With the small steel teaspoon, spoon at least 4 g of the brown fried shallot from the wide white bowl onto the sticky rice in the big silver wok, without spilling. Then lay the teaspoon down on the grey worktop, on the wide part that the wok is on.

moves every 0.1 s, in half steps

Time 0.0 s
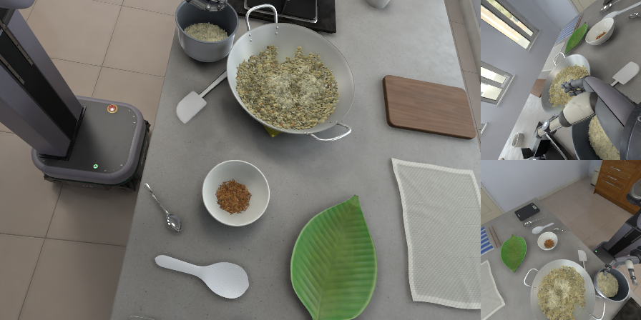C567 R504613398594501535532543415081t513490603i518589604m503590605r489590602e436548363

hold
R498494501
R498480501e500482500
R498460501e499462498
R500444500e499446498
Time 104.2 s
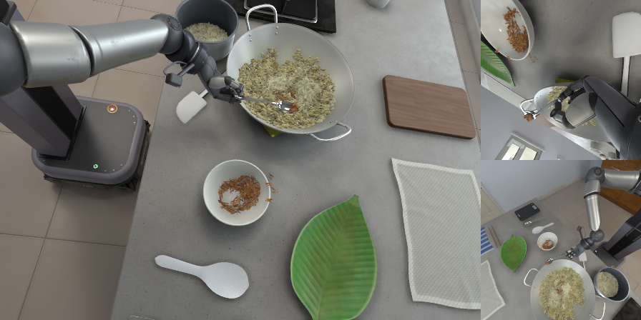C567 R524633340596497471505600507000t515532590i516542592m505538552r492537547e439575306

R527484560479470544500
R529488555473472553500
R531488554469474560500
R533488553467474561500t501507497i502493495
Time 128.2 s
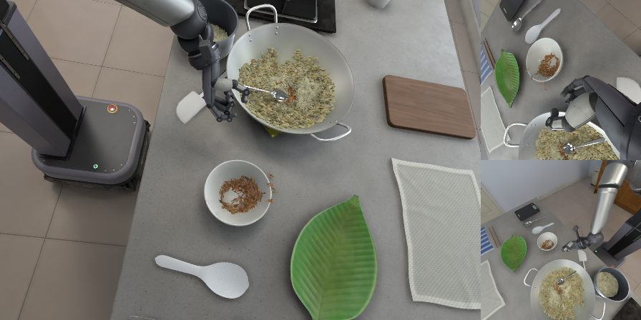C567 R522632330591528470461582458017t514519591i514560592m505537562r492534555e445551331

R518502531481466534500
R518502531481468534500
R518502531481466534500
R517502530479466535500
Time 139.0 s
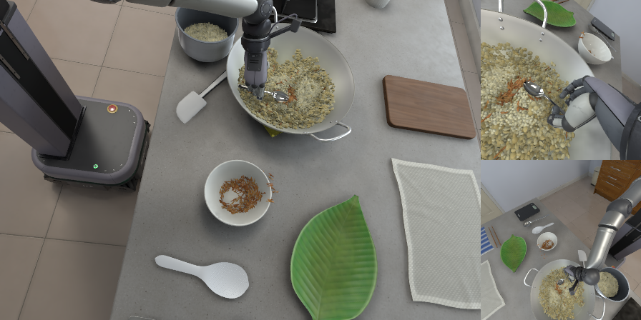C567 R539654361533593516486522403011t515523591i515556592m506537562r492534555e460583355

hold
hold
R498504501498500501500
R499512503496500502500
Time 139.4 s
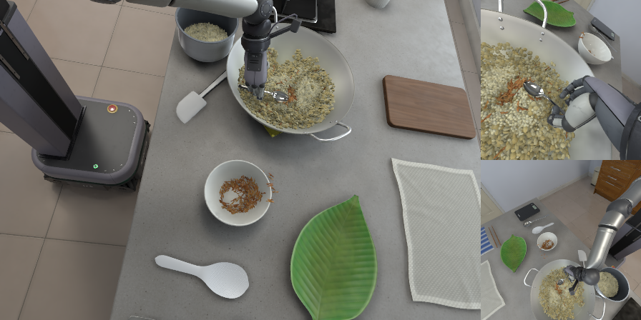C567 R539655361533593516486521403011t515523591i515556592m506537562r492534555e460584355

R499522503494502501500
R499526503494502501500
R499528503494502501500
R499522503494502501500
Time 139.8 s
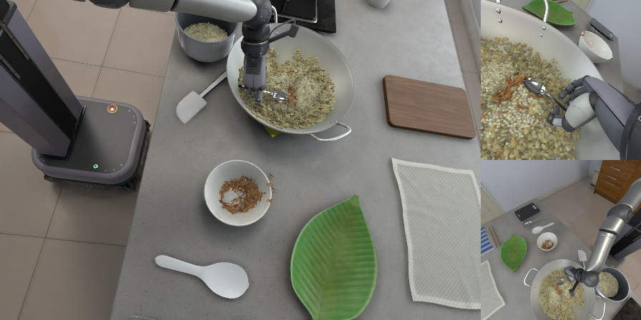C567 R539659361532594512485518403011t515523591i515556592m506537562r492534555e460589358

R499514503
hold
R498500501
hold
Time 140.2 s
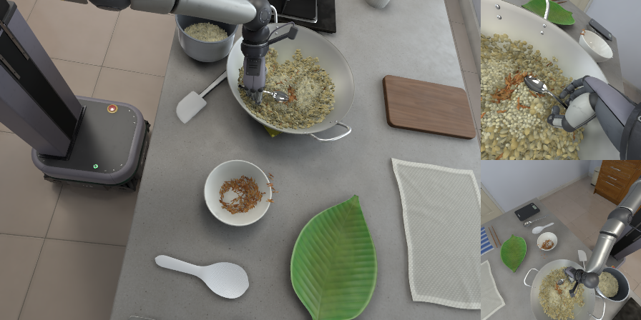C567 R539660361532594511484516403011t515523591i515556592m506537562r492534555e459592361

hold
hold
hold
hold
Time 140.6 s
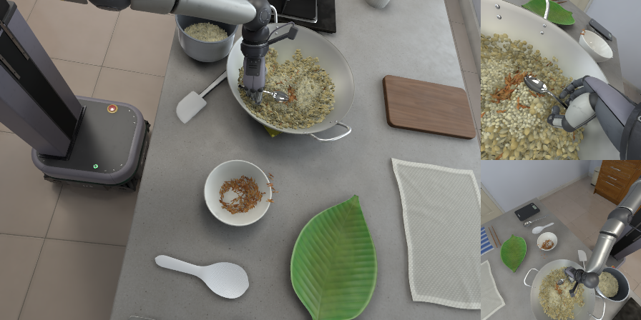C567 R539660361532594511484516403011t515523591i515556592m506537562r492534555e459592361

hold
hold
hold
hold
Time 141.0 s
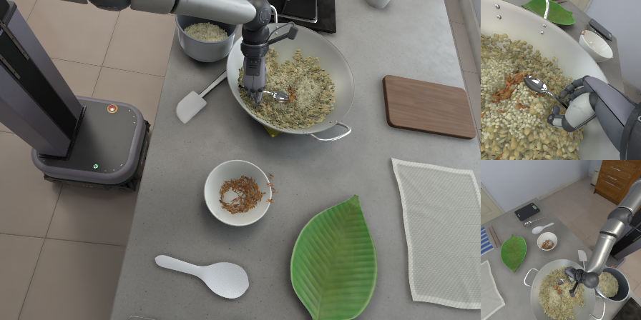C567 R539660361532594511484516403011t515523591i515556592m506537562r492534555e459592361

hold
hold
hold
hold
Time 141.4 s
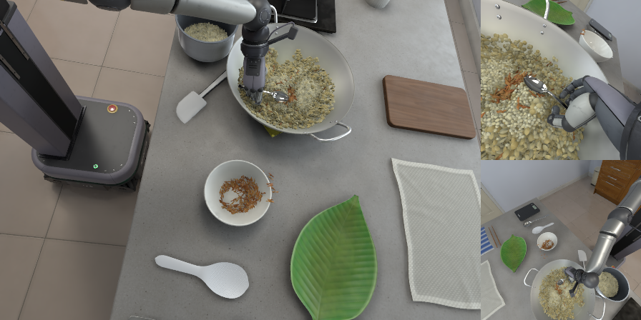C567 R539660361532594511484516403011t515523591i515556592m506537562r492534555e459592360

hold
hold
hold
hold
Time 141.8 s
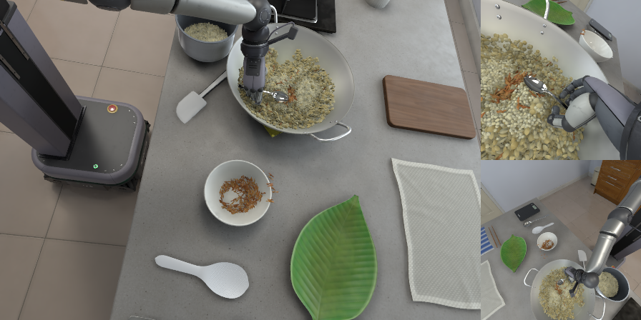C567 R539660361532594511484516403011t515523591i515556592m506537562r492534555e459592361

hold
hold
hold
hold
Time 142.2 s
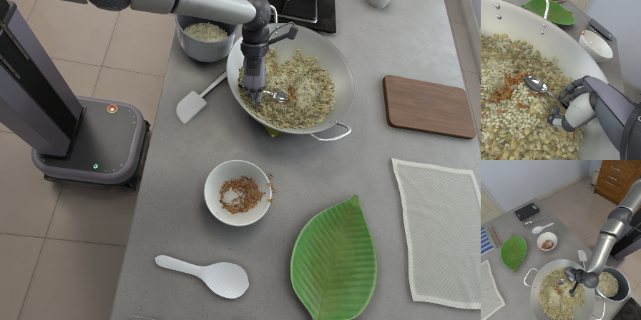C567 R539660361532594511484516403011t515523591i515556592m506537562r492534555e459592361

hold
hold
hold
hold
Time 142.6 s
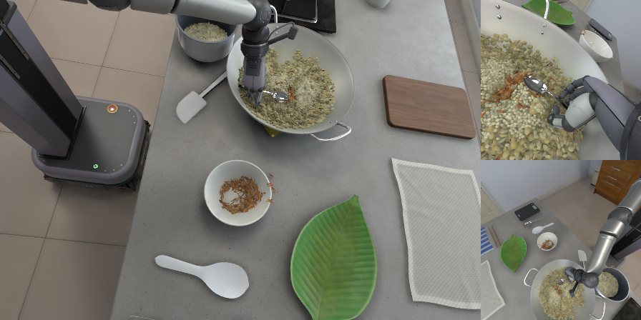C567 R539660361532594511484516403011t515523591i515556592m506537562r492534555e459592361

hold
hold
hold
hold
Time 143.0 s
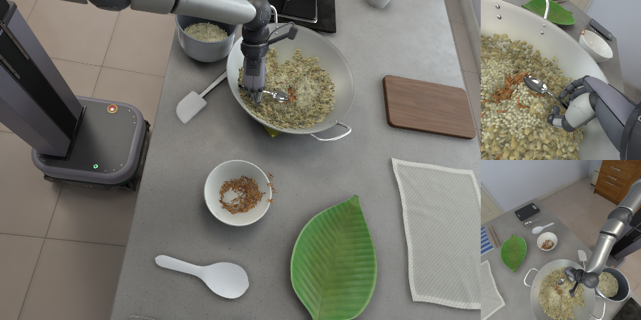C567 R539660361532594511484516403011t515523591i515556592m506537562r492534555e459592361

hold
hold
Rt500503500i500498500
Rt500505500i500495500
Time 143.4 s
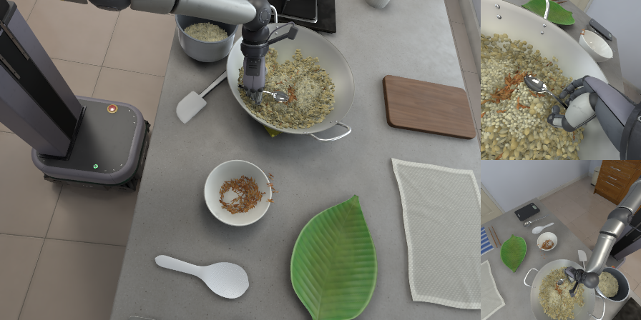C567 R539660361532594511484516403009t515524591i515555592m506537562r492534555e459592361

hold
Ri501495500
Ri501495500
Rt500501500i501495500
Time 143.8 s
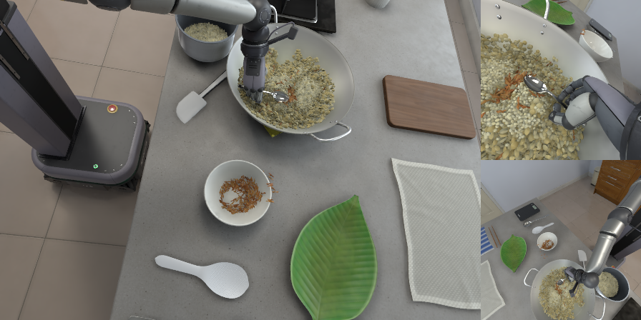C567 R539660361532594511484516403002t515528591i516549592m506537562r492534555e459592361

Rt500496500i500495500
Ri500495500
Rt500499500i500499500
Rt500504499i500499499m500500499r500500499
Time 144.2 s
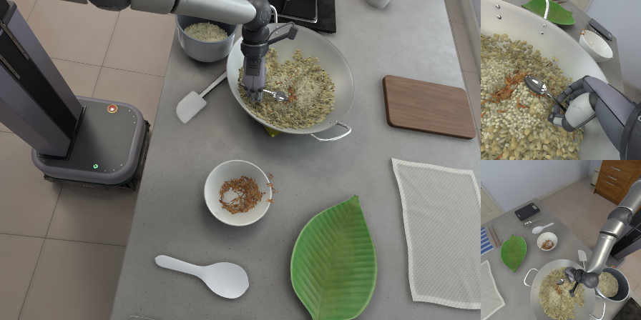C567 R539660361532594511484516403003t515526591i516545592m506537562r492534555e459592361

Rt500502500i500498500m499500500r500500501
Rt500506500
Rt500502499i500499499
Rt500503498i500498498m500500498r500500498
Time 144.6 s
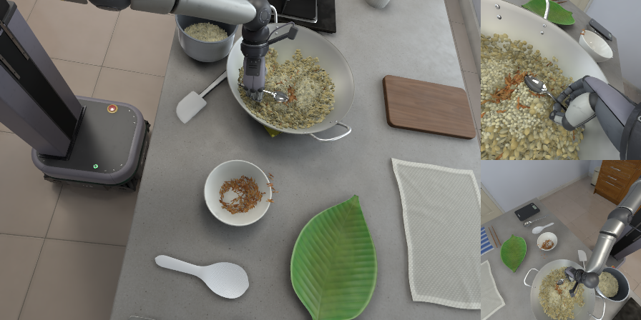C567 R539660361532594511484516403000t515529591i516545592m505537562r492534556e459592361

Rt500502498
Rt500503499i500496499m500500497
Rm500500497r500500498
hold
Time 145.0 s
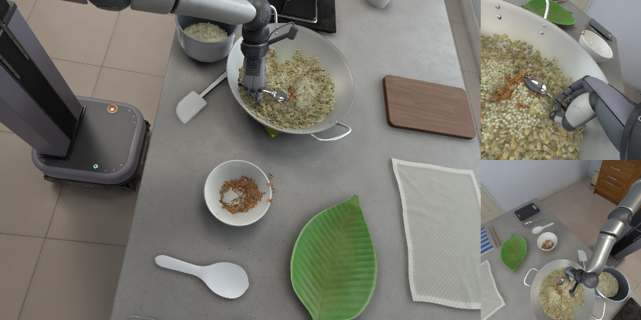C567 R539660361532594511484516403000t514529590i516544592m505537559r492534553e459592361

R498496501
R497494499500496504500i501497498r500501498
R495492498500492509500
R493490495500488513500
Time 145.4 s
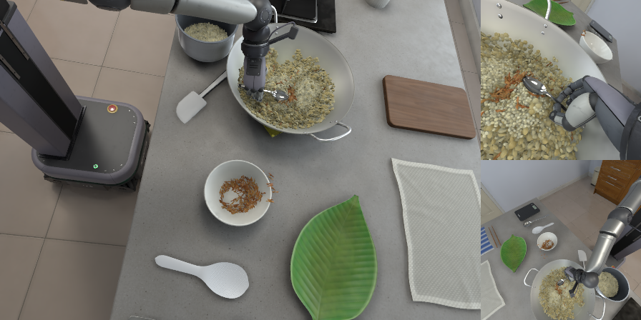C567 R539660361529595512486516402000t514529591i516544592m505537558r492535551e459592360

R490488494497484517500
R489486492496480520500
R487486491495478522500
R487486491495478522500
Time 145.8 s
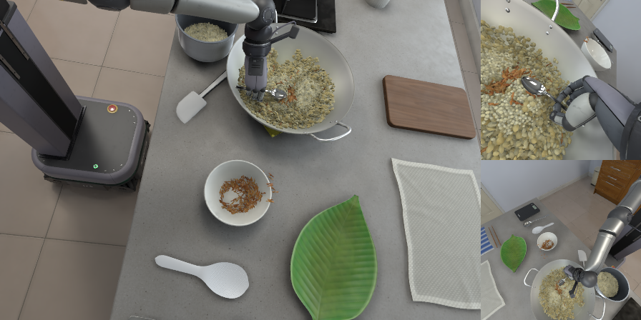C567 R537658359517598512495513401000t514529591i516544592m505537558r492535551e459591360

R487486491494480523500
R487484491494480523500
R485486492493480521500
R485486492492478520500
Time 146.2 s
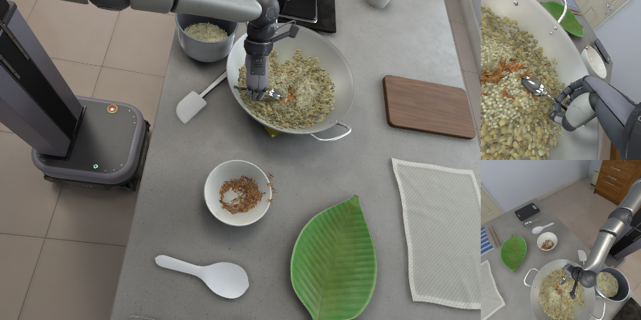C567 R534656358503599510505509401000t514529591i516544592m505537558r492535551e459592361

R484486490491478518500
R483486488489478519500
R481488489488478517500
R480488487487476515500
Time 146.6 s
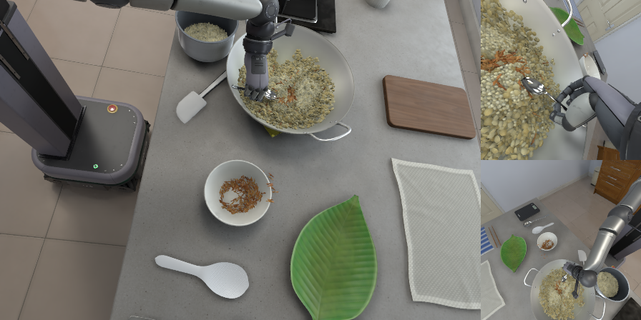C567 R532654356492600503517505402000t514528591i516544592m505537558r492535551e459590360

R480490487488476512500
R479490484489476510500
R477492485491478509500
R478494486495480507500
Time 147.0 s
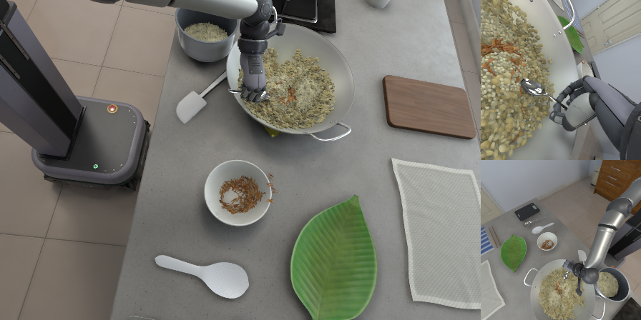C567 R528653353487599496529500404000t514529591i516543592m505537558r492535551e460583355

R481494489498484505500
R486496494499490503500
hold
R496498500
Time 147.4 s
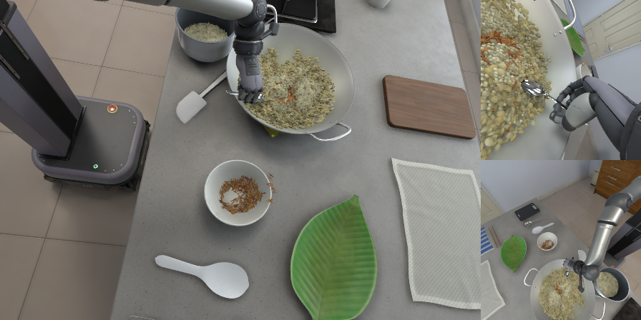C567 R526653351485599495535500406000t514529591i516544592m505537558r492535551e459579351

hold
Rt502503499m500500499
hold
hold
